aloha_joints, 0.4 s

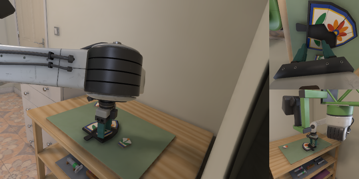R joints 72 98 -110 111 -90 69 -68, 705 -135 856, 0 0 -100, 96 26 0, 52. Torso joints 362. Base. Camera 263 -511 1270, 82 47 -33, 54 -83 14
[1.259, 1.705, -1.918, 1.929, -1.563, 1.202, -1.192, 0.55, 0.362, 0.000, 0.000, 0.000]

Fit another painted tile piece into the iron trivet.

[1.252, 1.698, -1.924, 1.926, -1.571, 1.199, -1.186, 0.50, 0.362, 0.000, 0.000, 0.000]
